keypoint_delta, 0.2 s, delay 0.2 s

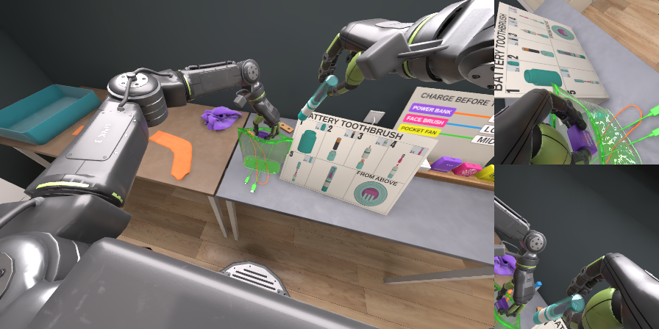R 160 154 323, -7 87 48, -23 -48 85, 17, tips 14 29 124, 23 60 125, 6 62 125, -10 43 56, -22 42 51. L 60 428 478, -16 99 6, -94 -17 29, 26, tips 14 -25 124, 24 -62 125, 7 -70 126, -10 -43 56, -22 -41 51. Base. Camera 617, 0 79 62, 100 0 0

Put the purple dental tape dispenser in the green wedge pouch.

R500500500497492512503506487t502521493i498490497m500488495r500500500l501499501 L508562492474486508442492517t502482495i498506498m499512496r500500500l500500500 B500500500
